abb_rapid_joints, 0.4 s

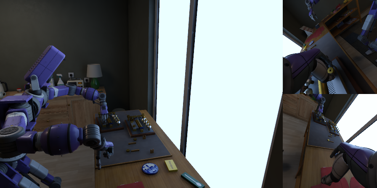R joints 115 82 -88 83 122 -71 -62, 471 -430 206, 0 0 -100, 54 84 0, 47, tips 15 4 124, 15 89 126, 7 43 74, -10 40 66. L joints 106 63 -96 75 129 -65 -89, 505 322 85, 3 0 -100, -6 100 0, 17, tips 16 -31 124, 24 -64 126, 5 -63 125, -10 -43 55. Torso joints 418. Base. Camera 456 -1191 748, 25 93 -27, 97 -26 0
T_ROB_R: MoveAbsJ [115.5,82.4,-88.1,82.7,121.7,-70.9,-62.5], vmax, fine, tool0;
T_ROB_R: g_MoveTo 47.3;
T_ROB_R: Set_thumb [15.0,4.0,124.3];
T_ROB_R: Set_index [15.1,89.3,125.6];
T_ROB_R: Set_middle [6.5,43.3,74.1];
T_ROB_R: Set_ring [-9.9,40.2,65.7];
T_ROB_L: MoveAbsJ [106.0,62.9,-96.5,74.8,128.5,-65.4,-89.4], vmax, fine, tool0;
T_ROB_L: g_MoveTo 17.2;
T_ROB_L: Set_thumb [15.8,-31.2,124.3];
T_ROB_L: Set_index [23.8,-63.7,125.7];
T_ROB_L: Set_middle [5.4,-63.0,125.0];
T_ROB_L: Set_ring [-10.1,-43.2,55.4];
Set_torso [418.2];
Set_base [0.0,0.0,0.0];

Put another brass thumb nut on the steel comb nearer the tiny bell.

T_ROB_R: MoveAbsJ [115.6,82.3,-88.0,82.6,121.8,-71.0,-62.5], vmax, fine, tool0;
T_ROB_R: g_MoveTo 47.2;
T_ROB_R: Set_thumb [14.9,4.6,124.2];
T_ROB_R: Set_index [15.2,89.5,125.6];
T_ROB_R: Set_middle [6.6,43.3,74.2];
T_ROB_R: Set_ring [-9.9,40.2,65.8];
T_ROB_L: MoveAbsJ [108.0,45.5,-98.2,53.7,122.5,-95.6,-129.8], vmax, fine, tool0;
T_ROB_L: g_MoveTo 2.1;
T_ROB_L: Set_thumb [15.8,-45.0,119.8];
T_ROB_L: Set_index [22.3,-54.5,123.1];
T_ROB_L: Set_middle [6.3,-56.7,122.1];
T_ROB_L: Set_ring [-10.1,-43.3,55.3];
Set_base [0.1,0.2,0.0];
